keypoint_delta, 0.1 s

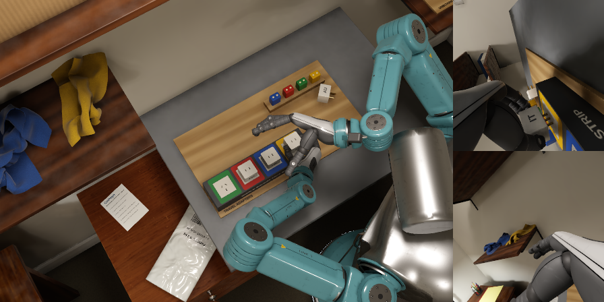R 53 1095 450, -78 30 -54, -57 -1 82, 96, tips 15 -12 123, 21 106 124, 4 106 125. L 136 1484 628, -45 48 76, -86 1 -52, 38, tips 15 -20 124, 21 -73 125, 4 -73 125. Base. Camera 2421, -4 92 38, 100 4 0

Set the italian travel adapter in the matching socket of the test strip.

R500500500 L500512498512498510487497495t502474493i499517495m500510497 B500500500
